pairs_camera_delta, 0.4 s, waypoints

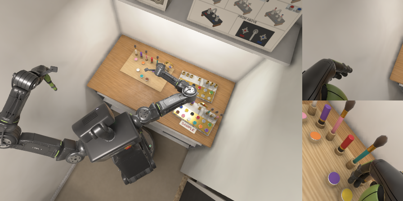R 60 -248 1409, 1 33 95, 11 -94 32, 41, tips 15 19 124, 23 75 125, 6 75 125, -10 40 66, -22 39 59. L -520 -110 852, 1 32 95, 47 83 -29, 96, tips 15 12 123, 21 -106 124, 4 -106 125, -13 -107 122, -28 -104 102. Base. Camera 1304, 0 -32 -95

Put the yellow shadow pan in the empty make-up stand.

R: position x=+3 y=+4 z=+19 rotation rx=+0.5 ry=+0.1 rz=+0.0 grip=+1 thumb thumb_x=+0 thumb_y=-1 thumb_z=+0 middle middle_x=+0 middle_y=+0 middle_z=+0 ring ring_x=+0 ring_y=+0 ring_z=+0 little little_x=+0 little_y=+0 little_z=+0 | L: position x=+0 y=+0 z=+0 | base forward=+0 left=+0 turn_left=+0.0
